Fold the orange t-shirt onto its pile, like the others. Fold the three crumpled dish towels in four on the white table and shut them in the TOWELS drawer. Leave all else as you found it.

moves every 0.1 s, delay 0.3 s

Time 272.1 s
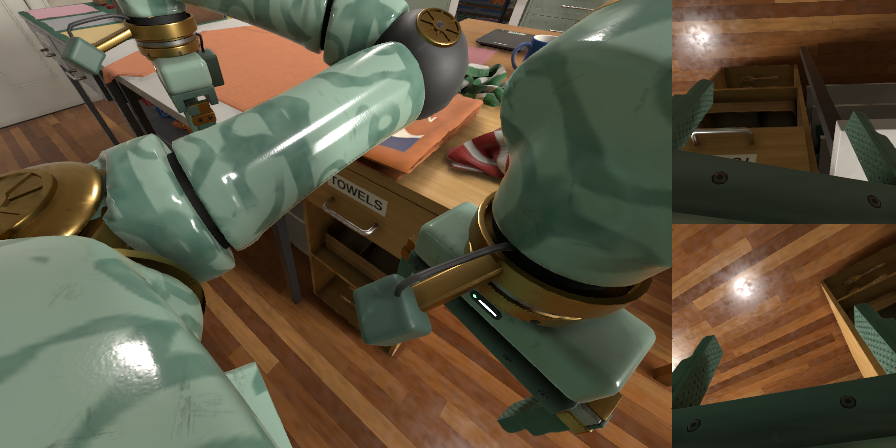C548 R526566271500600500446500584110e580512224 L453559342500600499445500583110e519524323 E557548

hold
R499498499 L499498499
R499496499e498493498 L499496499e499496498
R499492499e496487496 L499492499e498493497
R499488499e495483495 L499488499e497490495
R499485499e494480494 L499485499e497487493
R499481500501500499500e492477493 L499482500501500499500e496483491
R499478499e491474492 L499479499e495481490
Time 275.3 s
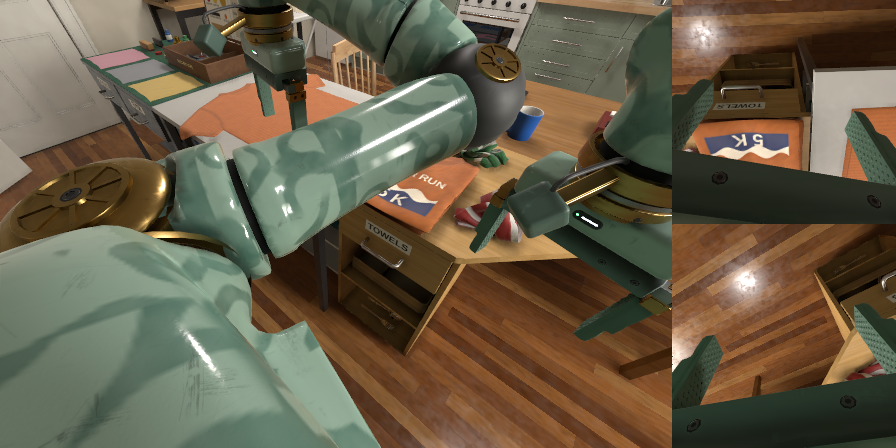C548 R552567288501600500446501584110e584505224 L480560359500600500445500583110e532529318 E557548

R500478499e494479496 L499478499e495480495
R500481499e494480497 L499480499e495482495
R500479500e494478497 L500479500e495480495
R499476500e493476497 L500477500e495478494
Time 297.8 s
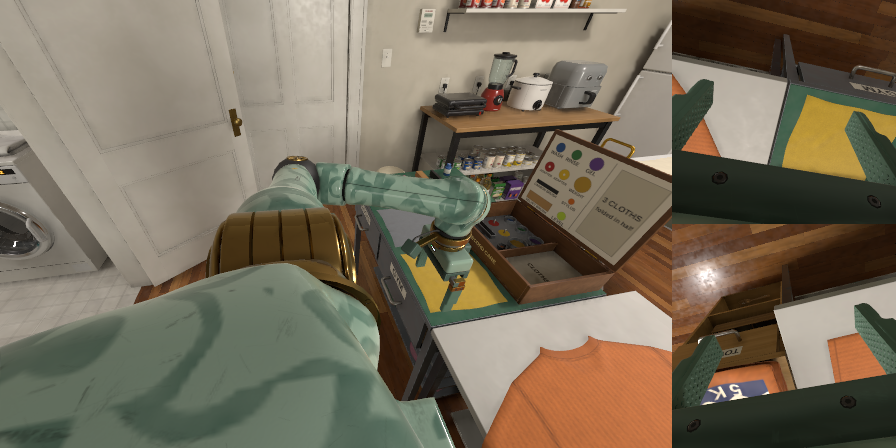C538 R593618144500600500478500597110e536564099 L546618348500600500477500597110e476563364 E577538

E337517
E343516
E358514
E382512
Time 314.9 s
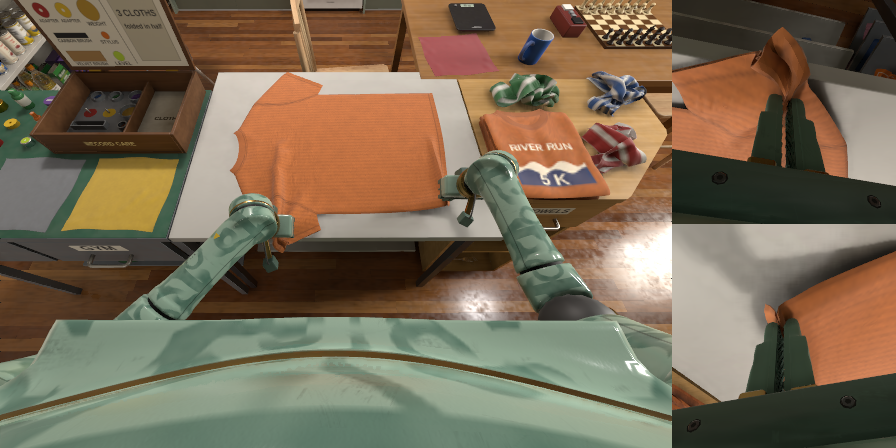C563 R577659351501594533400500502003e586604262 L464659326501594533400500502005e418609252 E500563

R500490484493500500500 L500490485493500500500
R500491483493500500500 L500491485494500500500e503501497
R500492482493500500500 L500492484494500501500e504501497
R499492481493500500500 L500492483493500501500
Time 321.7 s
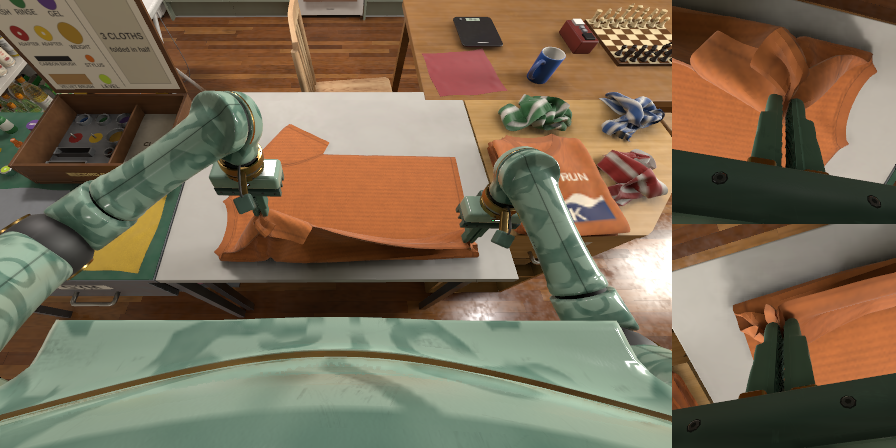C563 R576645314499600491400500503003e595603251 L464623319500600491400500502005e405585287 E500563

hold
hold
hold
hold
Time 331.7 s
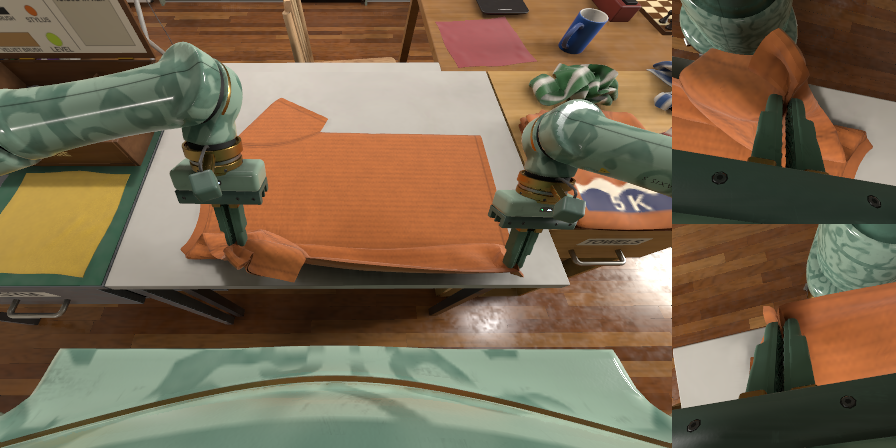C563 R578616287498581442400500503003e627554269 L462601292499588453400500503005e394552295 E500563

hold
hold
hold
hold
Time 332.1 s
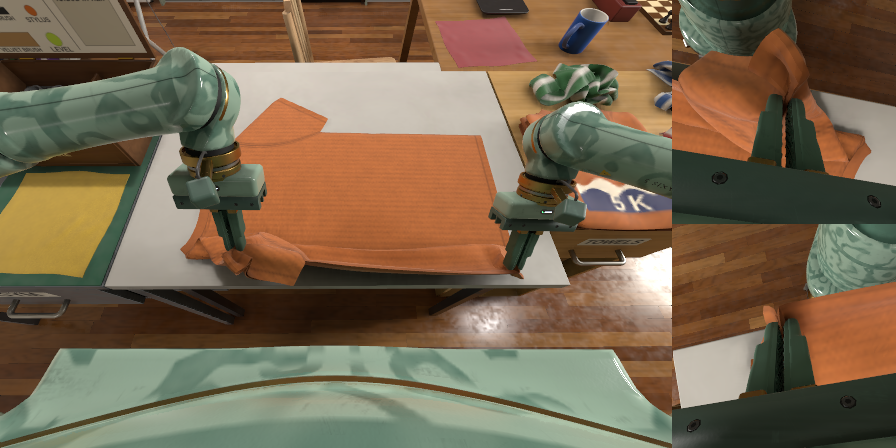C563 R578616287498581442400500503003e627554268 L462601291499588453400500502005e393552295 E500563

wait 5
R500500497501500499500 L500500494
R500501494 L500501489
R500501491 L500502483
R500501489 L500503479
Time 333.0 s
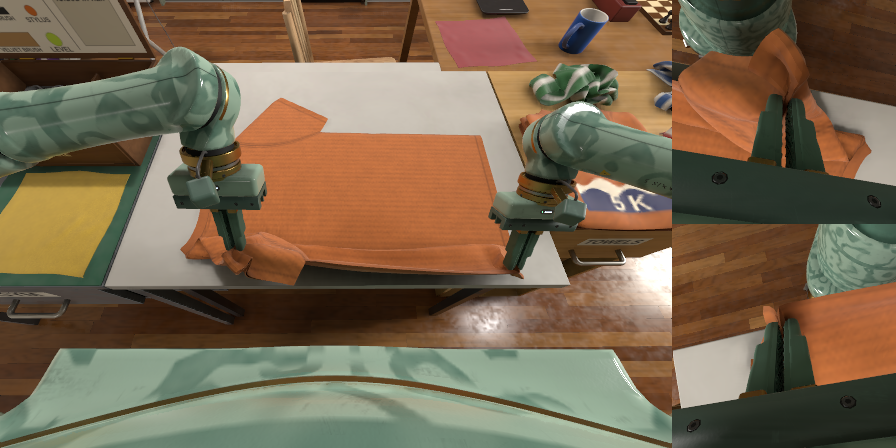C563 R578616287498581442400500503003e627554268 L462601291499588453400500503005e393552295 E500563

R500502489 L500503478
R500502489 L500503478e495508494
R500502489 L500503478
R500502488 L500503478
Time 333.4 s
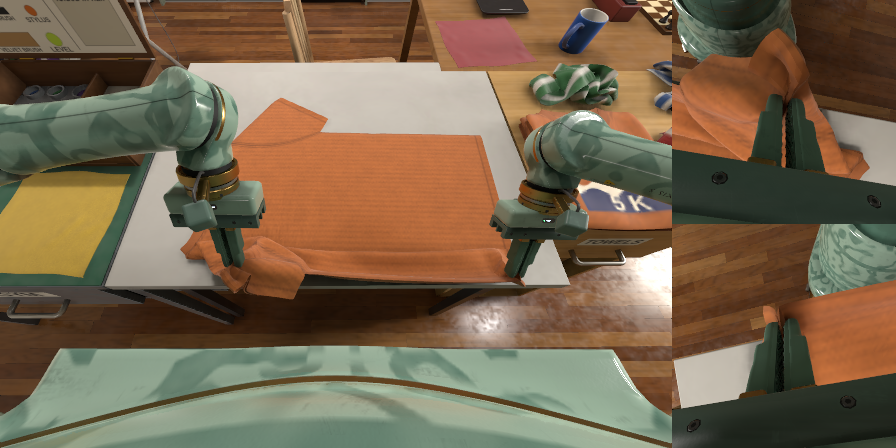C563 R578617283499582443400500503003e628554266 L462602284499588453400500503005e392553293 E500563

R499502488 L499504477
R500501489 L499504478
R500501489 L500503478
R500502489 L500503478
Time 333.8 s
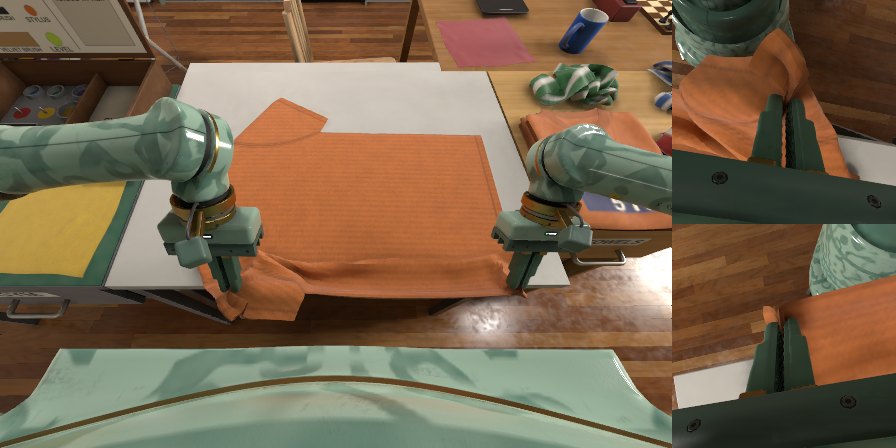C563 R578618278499582443400500502003e629553264 L461603274499588453400500503005e390556291 E500563

R500502489 L500503477
R500502489501500500500 L500503479e499510495
R500501491 L500502484
R500501494 L500501491
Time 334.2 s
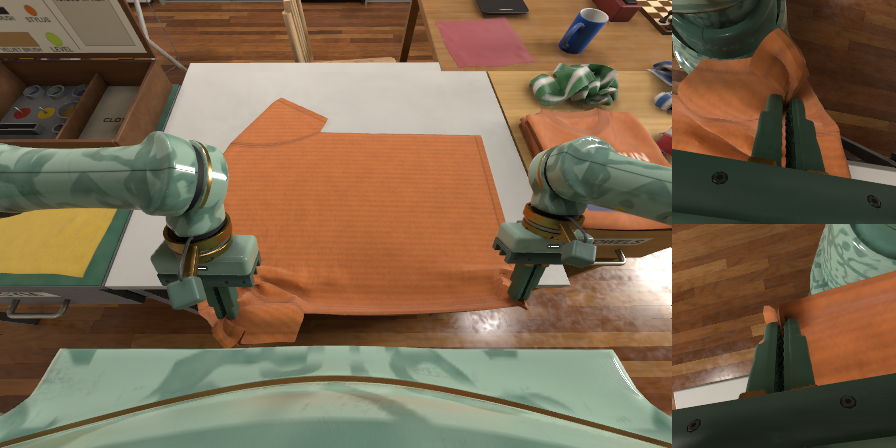C563 R578619274499582443400500502003e630553261 L461605265499588453400500502005e389558290 E500563

hold
R500500499
L500500500
hold
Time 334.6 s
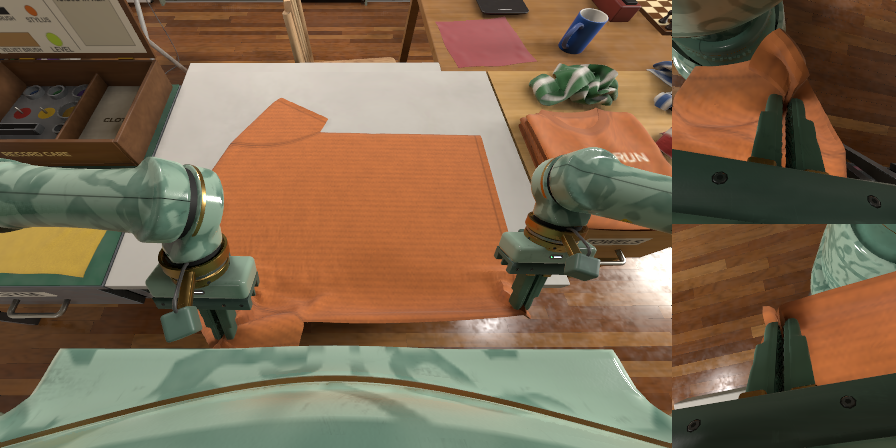C563 R578619271499582443400500502003e631553259 L461606260499588453400500502005e389561288 E500563

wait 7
R499498502499500500500 L501498504499500500500
R499497505498500500500 L501496510498500499500
R499495509496500500500 L501495516498500499500
R500495510495500500500 L501495519497500500500
R499495511495500500500 L501495521497500500500
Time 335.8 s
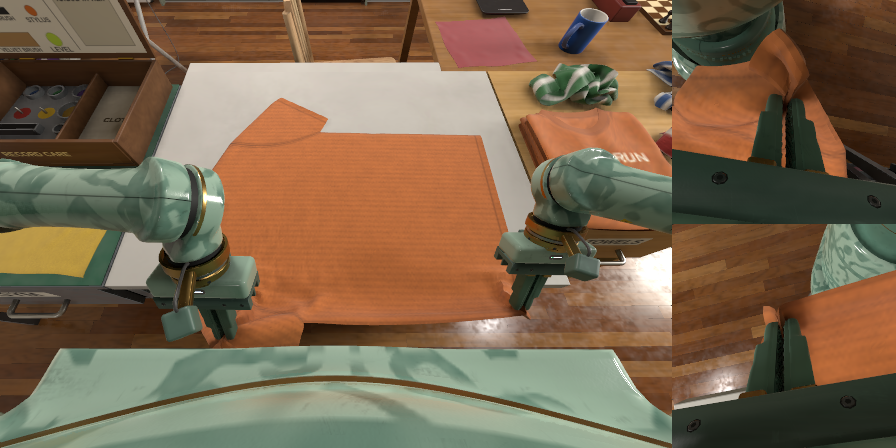C563 R578619271499582443400500502003e631553259 L461606260499588453400500502005e389561288 E500563

R499495511495500500500 L501495521497500500500
R499496511496500500500 L501497521497500500500
R500497510496500500500 L501498521497500500500
R500499509496500500500 L500499521496501500500
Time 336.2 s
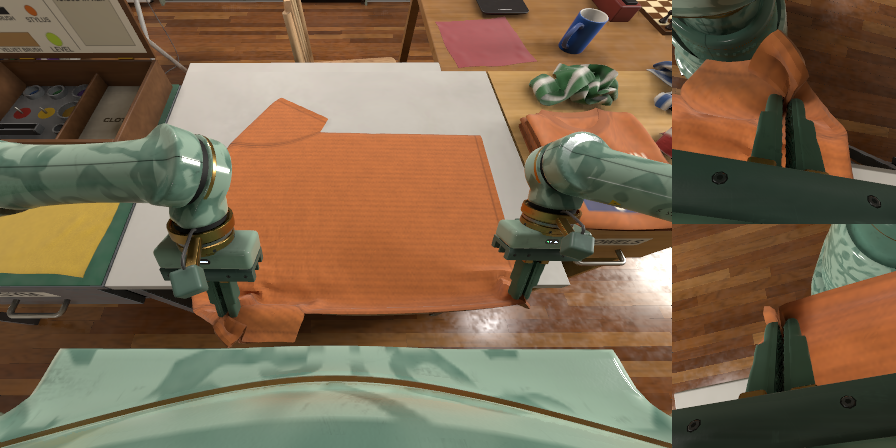C563 R577617275499578438400500502003e629554264 L462604268499586449400501502005e390558290 E500563

R500500509496500500500 L500500521496500500500e507501505
R500500509496500500500 L501502521496500500500
R500500509496500500500 L501503521496500500500
R500501508496500500500 L501504522496500500500
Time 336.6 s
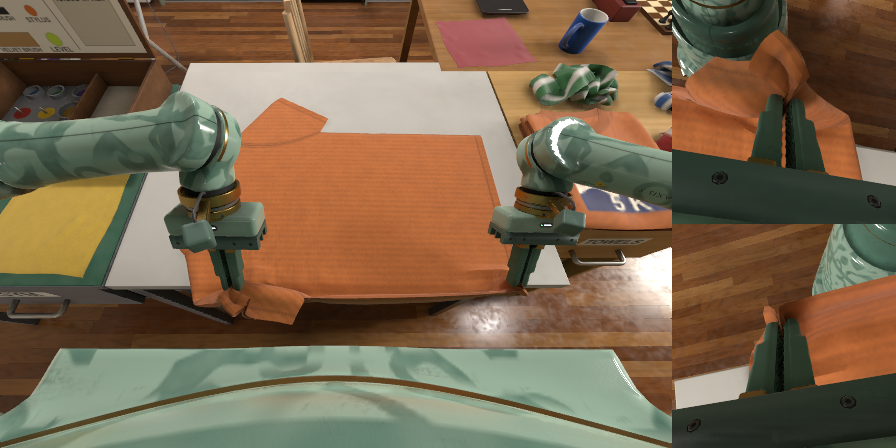C563 R577616280499574433400500502003e627554268 L462603277499583445400501503005e392556293 E500563

R500501508496500500500 L500505522496500501500
R500501509497500500500 L500505521496500500500
R500502508497500500500 L500505521497500500500
R500502507496500500500 L500506520497500500500
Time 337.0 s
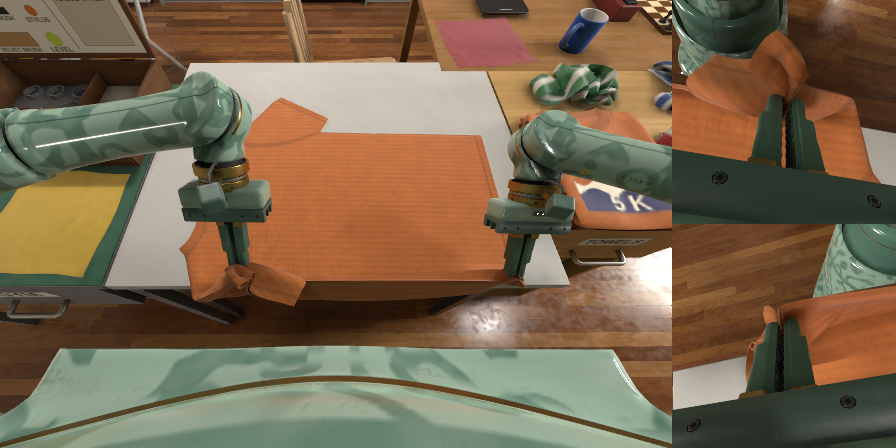C563 R577617284499570428400500502003e624555273 L463604286499579439400501503005e395556295 E500563

R500502508496500500500 L500506519496500500500
R500502508 L500507519496500500500
R500502507498500500500 L500508519497500500500
R500503507498500500500 L500509517498500500500e514507505
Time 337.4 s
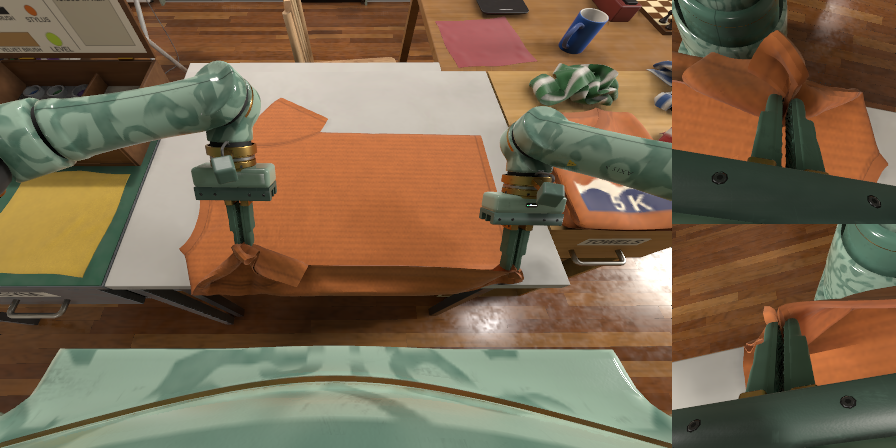C563 R577617287499566425400500502003e621556277 L463607296499576435400501503005e400556298 E500563

R500504507498500500500 L500511517498500500500
R500505507498500500500 L500513517497500500500
R500506507498500500500 L500513517497500501500
R500506507498500500500 L500514516497500501500
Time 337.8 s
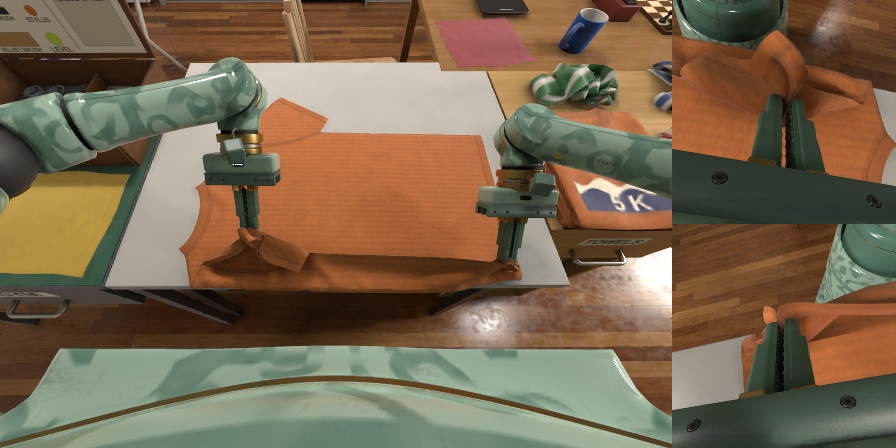C563 R578619291498563422400500502003e618557280 L463610304499572431400501503005e405557301 E500563

R500506506498500500500 L500514515498500500500
R500505505 L500512512498500500500
R500503503 L499509508
R500501501500500500500
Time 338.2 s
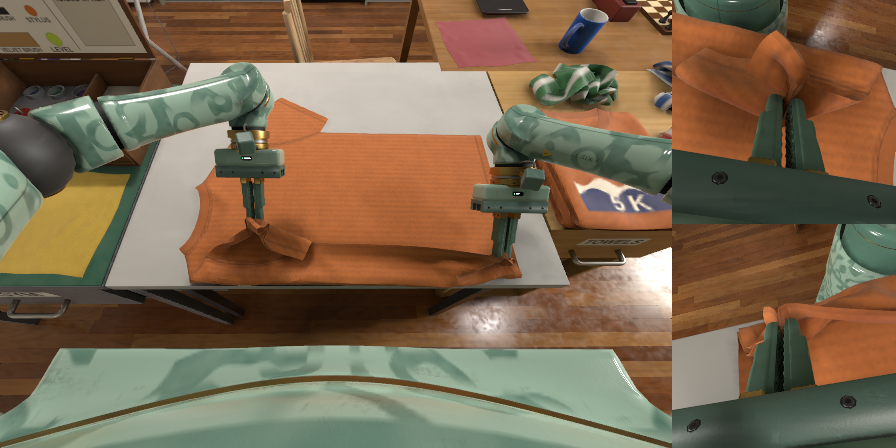C563 R578621294498560420400500502003e615558283 L464616311498568427400500503005e413560303 E500563

L500501500
hold
hold
hold
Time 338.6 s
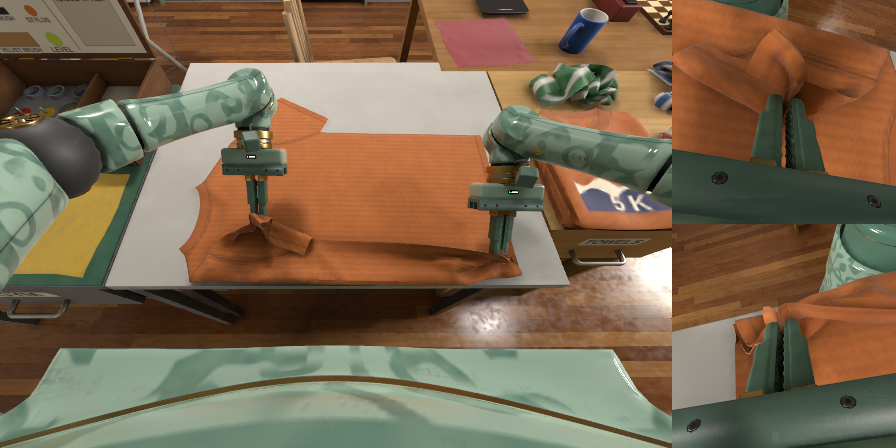C563 R578623296498559419400500502003e613559285 L463621315498567425400500503005e418562304 E500563

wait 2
R500500501 L500500503
R500501503 L500501506501500500500
R500502506 L500502510
R500502507501500500500 L500502512502500500500
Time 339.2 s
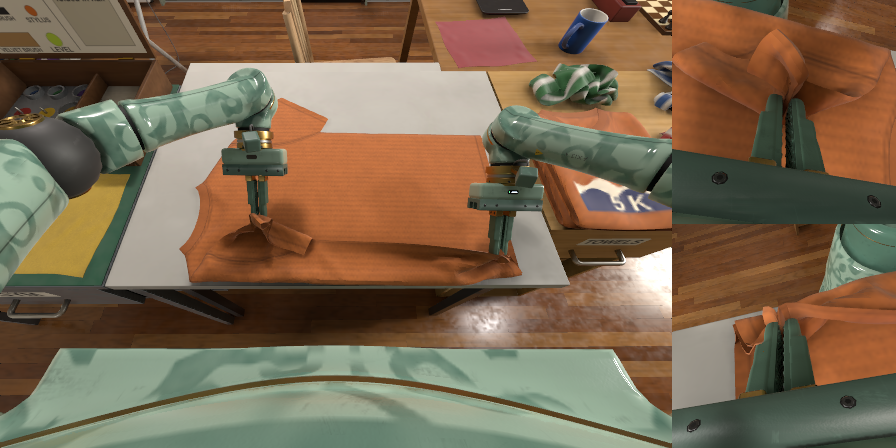C563 R578623296498559419400500502003e613559285 L464621315498567426400500503005e418562304 E500563

R500502507 L500502512502500500500
R500502507502501500500 L500502512502500500500
R500502507 L500503513502500500500
R500501507 L500503512502501500500
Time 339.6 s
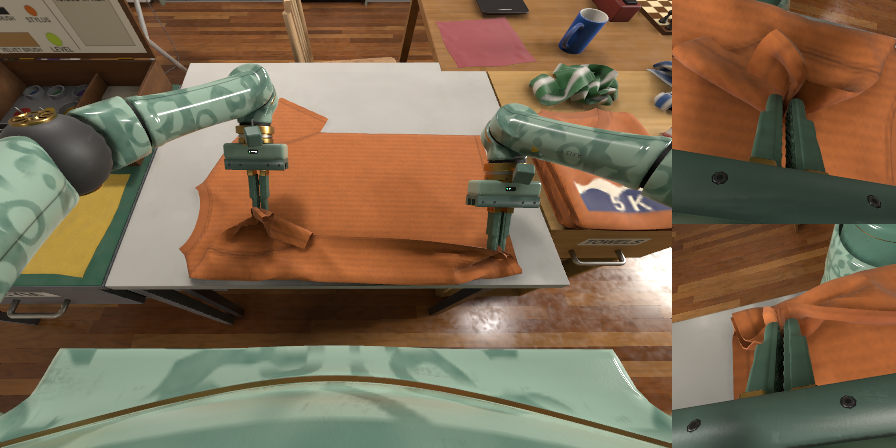C563 R578624298498560420400500502003e611560286 L464622319498568427400500502005e421561305 E500563

R500501506501500500500 L500502509502500500500
R500501504 L500501506
L500500503501500500500
hold
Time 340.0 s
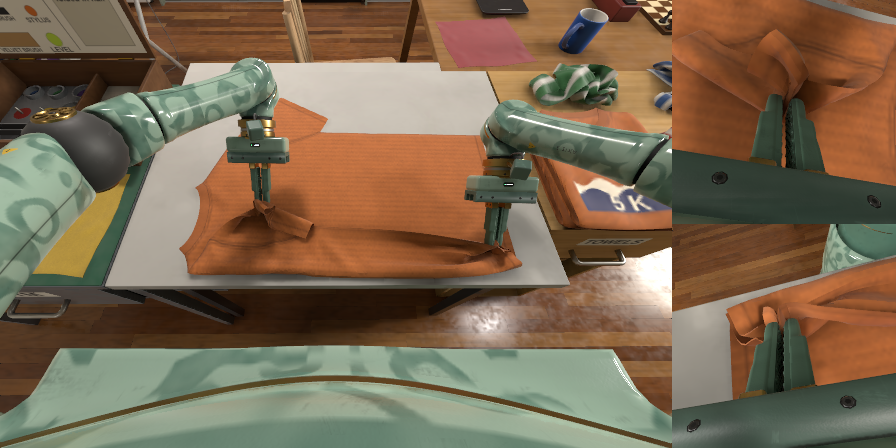C563 R578625301498561420400500503003e609560287 L464623324498570428400500503005e426561306 E500563

hold
hold
hold
hold
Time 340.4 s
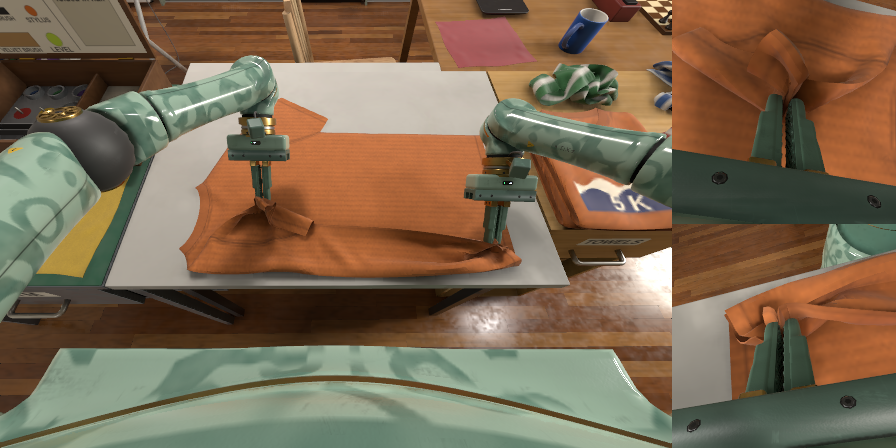C563 R578625302498561421400500503003e609560288 L464623326498571429400500503005e428561307 E500563

R500499499
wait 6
R500499499500500500512 L500499499500500500510
hold
hold
R500500500
L500500500
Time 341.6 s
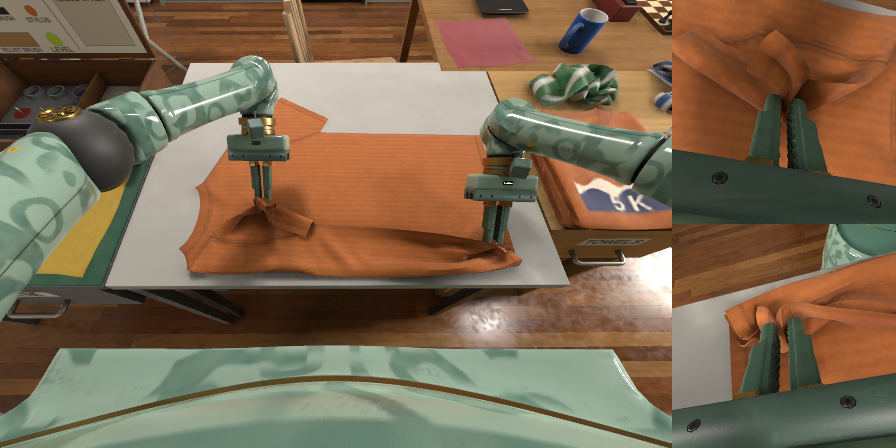C563 R578625302498561421400500503015e609560288 L464623326498571429400501503015e427561307 E500563

hold
hold
hold
hold
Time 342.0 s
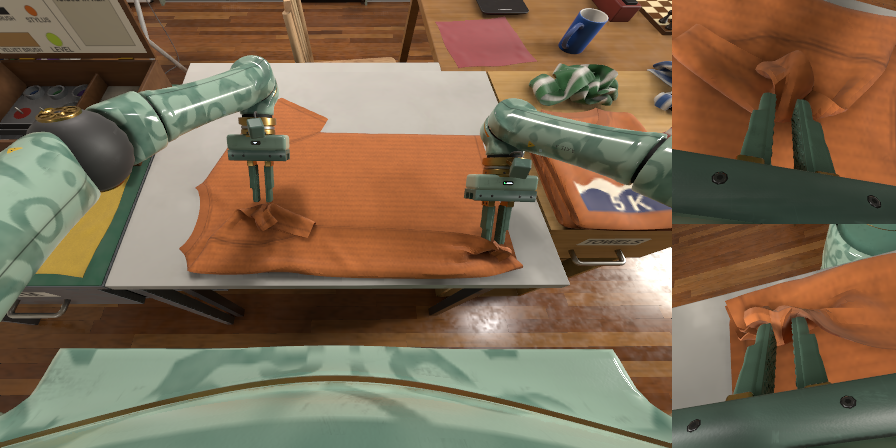C563 R578625302498561421400500503015e609560288 L464623326498571429400500503015e427561307 E500563

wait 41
R500499499500500500515 L500499500500500500515
hold
hold
L499500499
R501500500500500500510 L498500499500500500510
R506500500 L493500501
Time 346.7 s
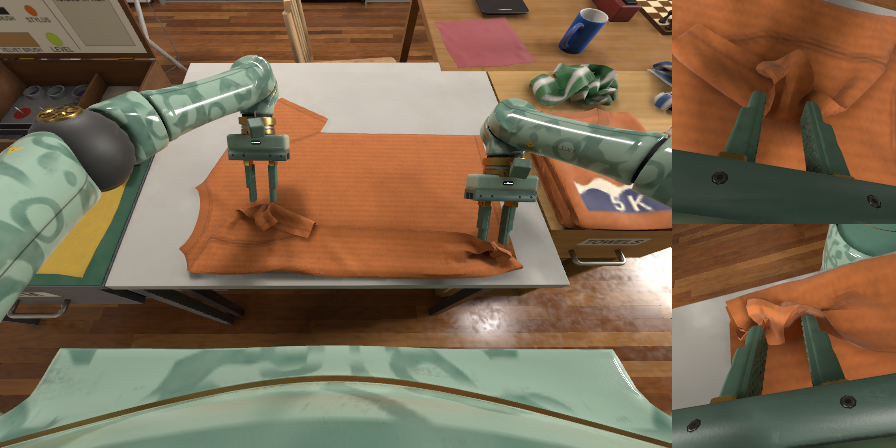C563 R578625302498561421400500503030e609560288 L464623326498571429400500503030e428561307 E500563

R509499501500500500507 L491499504500500500507
R507497505 L493497509
R503496511e494490510 L497495513
R502495516501500500500e490482516 L500493517
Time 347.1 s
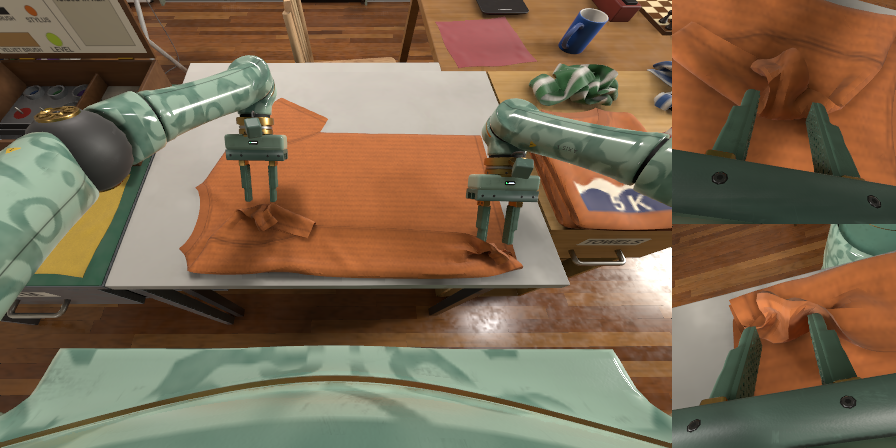C563 R579625302498561421400500503047e609560288 L462623326498570429400500503047e427561307 E500563

R501496512 L500492517
R500498504 L500494509
R499500499500499500503 L500498502501500500503
hold
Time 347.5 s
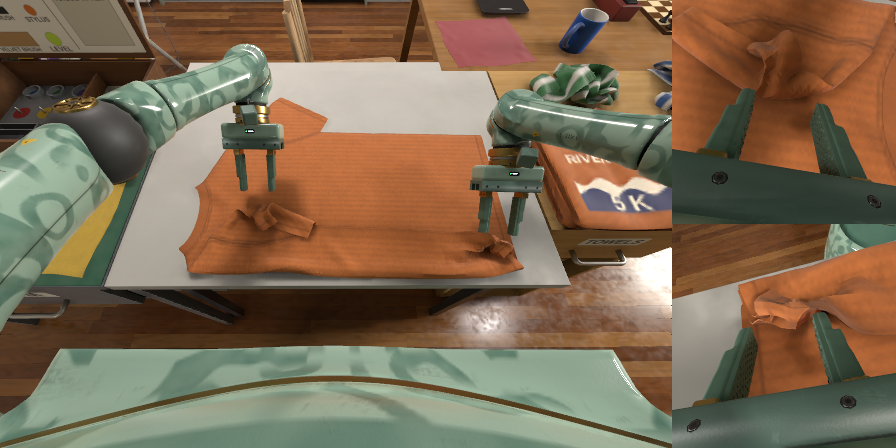C563 R581623307497561421400500503047e607556291 L461621332499570429400501503047e433559308 E500563

hold
hold
hold
hold
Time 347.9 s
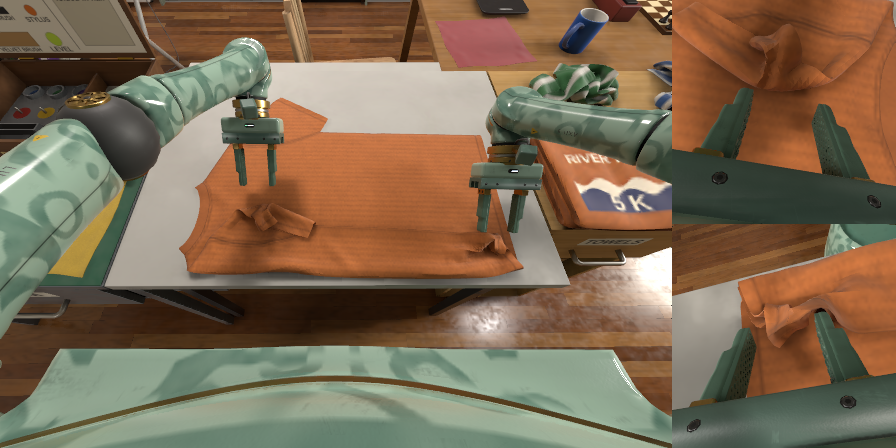C563 R581623307498561421400500503050e606555292 L461620334499571429400501503050e437558308 E500563

R501494499504500500500 L499497500503500501500
R501489498507500500500 L499495501507500501500
R501484497511501500500 L498491502512500500500
R501484496514501500496 L498489503514500500500
R502488494515500499500 L499486505516500500500e466496493
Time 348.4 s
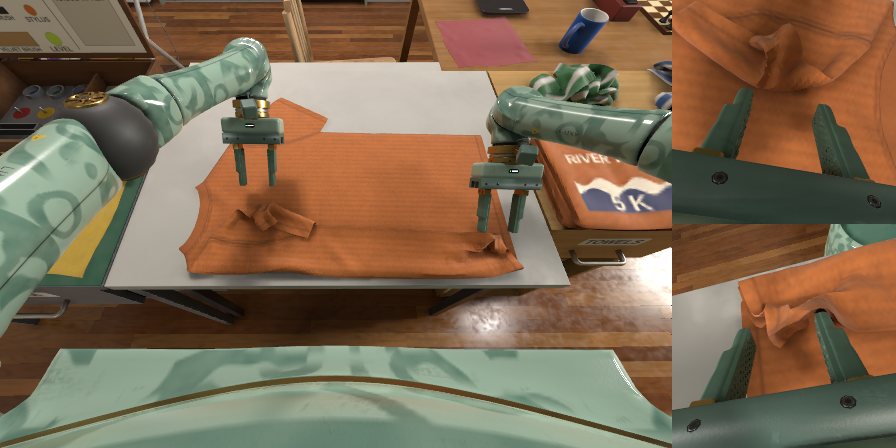C563 R581622307498563422400500502050e608554291 L461620334498572430400500503050e435558308 E500563

R502493492515500499485 L500484505516500499497
R501497485515500500500 L500482506515500499500
R501500477515500500488 L500481508514500500500
R502502474516500500500 L501479509515500500500
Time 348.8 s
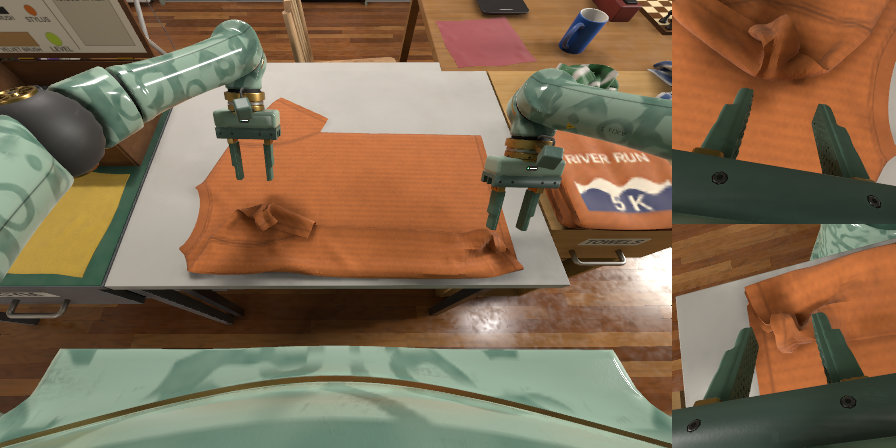C563 R581617306498576435400500503046e617549284 L460616336498584446400499503050e421556307 E500563

R502504478515500500497 L500479510515500500496
R501507485512500500500 L499481512515500500500
R500510492509500500500 L498483514515500500497
R500514496508500500500 L498483515515500499500
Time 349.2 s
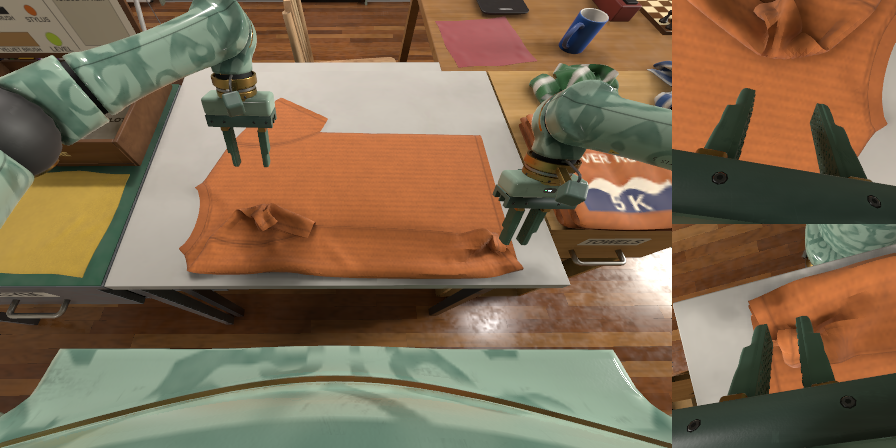C563 R582617298499589455400500503022e627547270 L461608339499594466400499503047e411553305 E500563

R500516498507500500497 L497484515515500499500
R500516499505500500500 L498484515514500500500
R500515501503500500500 L499483516512500500496
R500511503502500500500 L500484516509500500500e501499501
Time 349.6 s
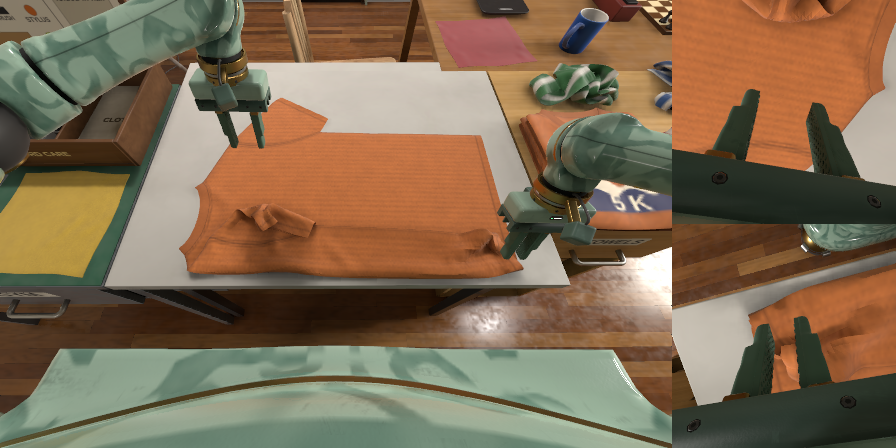C563 R582621293499595469400500503019e631548262 L460600345499599488400500502040e406550303 E500563

R500507505 L500485516507501500500
R500504508 L500488515506500500500
R500502511 L500489516505500500500
R501500514 L500491516505500500500
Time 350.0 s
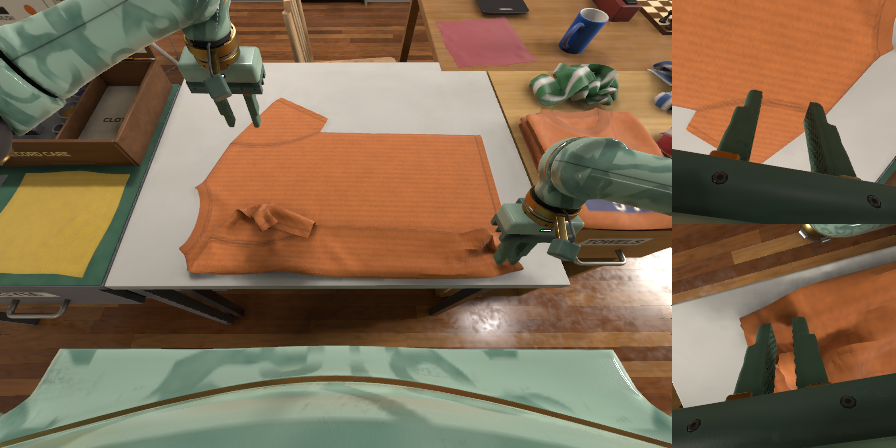C563 R582627294499597474400500502016e631550261 L459594352500600505400500502036e404549303 E500563

R502499516 L500490516505500500500
R502499518 L500491516504500500500
R503500521 L500492516504500500500
R503500524 L500493516505500500500
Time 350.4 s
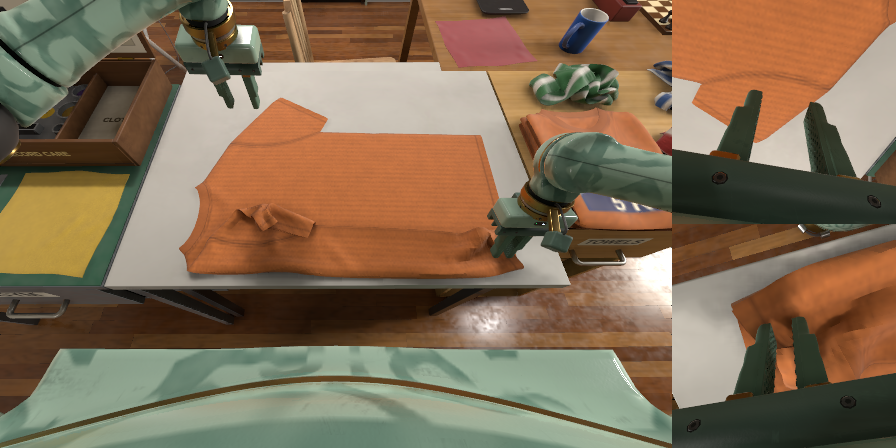C563 R582628298499597474400500503016e630551264 L460589359500599513400500502036e406548304 E500563

R503500526 L500494516505500500500
R503499529 L500495516504500500500
R503499530 L500496516504500500500
R504499525 L500498512504500500500
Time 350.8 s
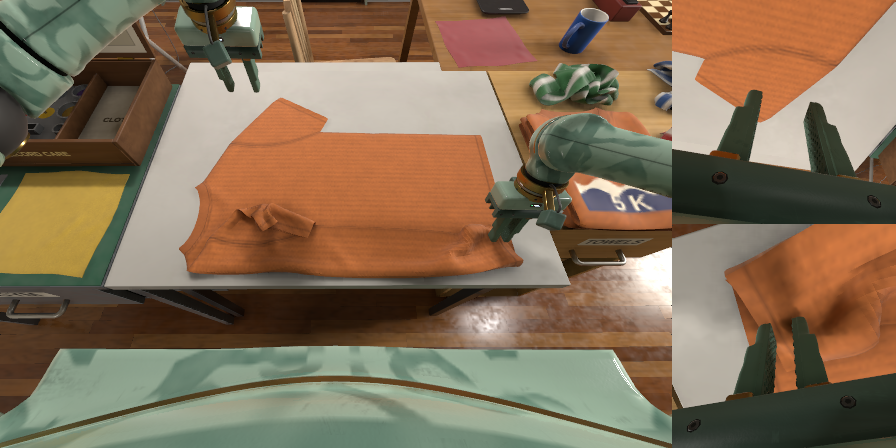C563 R584628307499597474400500502016e627552269 L460586366500598519400500502036e409547305 E500563

R503500518 L500499508
R501499509
L500499501501500500500
hold
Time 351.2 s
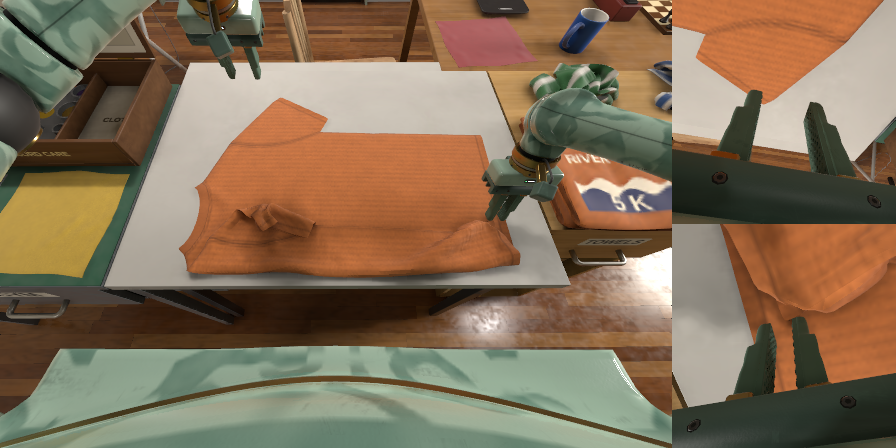C563 R585628319499597474400500502016e622553275 L460584372501597524400500502036e412546306 E500563

hold
hold
hold
L500499499
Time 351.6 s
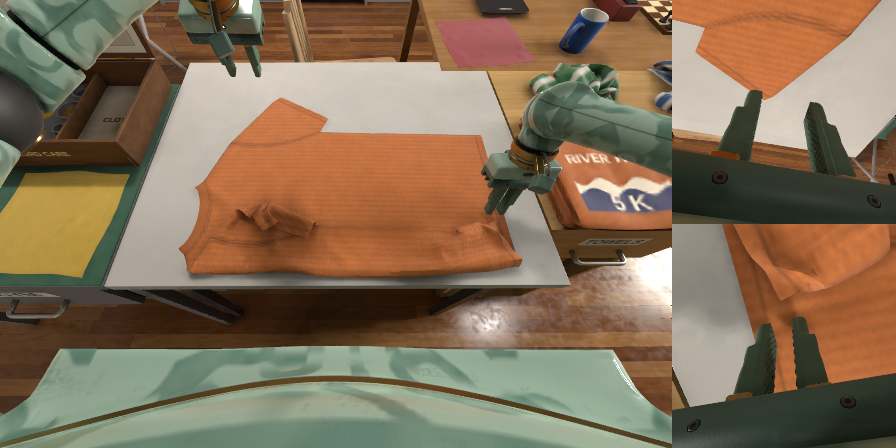C563 R586628322500597474400500502016e621554277 L460584374501597526400500502036e412547307 E500563

hold
L500499499
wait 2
R501493502501497501503
R501485505502494502506
R501477508504490503500
R501474510504487503504
R501475511504486503500
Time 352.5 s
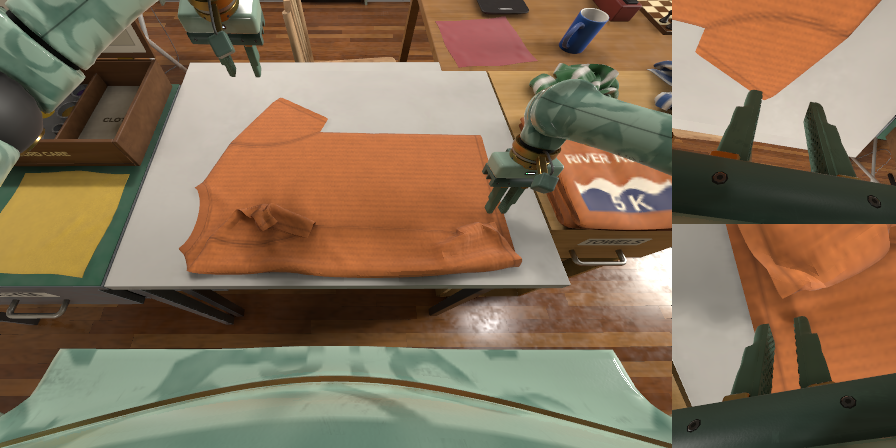C563 R586627322500597475400499500022e622553277 L460584373501597526400500502036e412547306 E500563

R501478512504486503500
R501481512503486503500
R501484513502486502500
R501486514502485501500
